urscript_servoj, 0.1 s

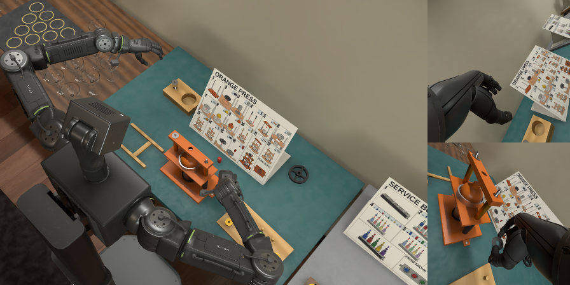R joints 72 70 -97 133 42 -43 43, 432 -166 184, 3 4 -100, 79 61 5, 11, tips 14 22 91, 15 54 92, 6 37 53, -8 36 47, -18 35 43. L joints 119 83 -117 109 113 -28 -22, 560 312 376, 35 -25 -90, -74 52 -43, 48, tips 12 -9 105, 17 -70 106, 3 -70 106, -11 -70 102, -23 -72 92. Torso joints 800. Base. Camera -141 -567 1622, 41 32 -85, 68 -73 5
servoj([1.2513, 1.2207, -1.6886, 2.3207, 0.7297, -0.7543, 0.7428]) # right
rq_move(220) # right
set_thumb([0.014, 0.022, 0.091]) # right
set_index([0.015, 0.054, 0.092]) # right
set_middle([0.006, 0.037, 0.053]) # right
set_ring([-0.008, 0.036, 0.047]) # right
set_little([-0.018, 0.035, 0.043]) # right
servoj([2.0704, 1.4488, -2.0459, 1.8953, 1.9650, -0.4962, -0.3872]) # left
rq_move(103) # left
set_thumb([0.012, -0.009, 0.105]) # left
set_index([0.017, -0.070, 0.106]) # left
set_middle([0.003, -0.070, 0.106]) # left
set_ring([-0.011, -0.070, 0.102]) # left
set_little([-0.023, -0.072, 0.092]) # left
set_torso([0.800])
set_base([0.000, 0.000, 0.0000])

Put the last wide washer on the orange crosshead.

servoj([1.3948, 1.1676, -1.6553, 2.2653, 1.0253, -0.7764, 0.5392]) # right
rq_move(255) # right
set_thumb([0.014, 0.030, 0.087]) # right
set_index([0.016, 0.042, 0.086]) # right
servoj([2.0702, 1.4478, -2.0461, 1.8931, 1.9656, -0.4970, -0.3883]) # left
set_thumb([0.013, -0.009, 0.105]) # left
set_middle([0.003, -0.071, 0.106]) # left
set_base([0.000, 0.000, 0.0003])
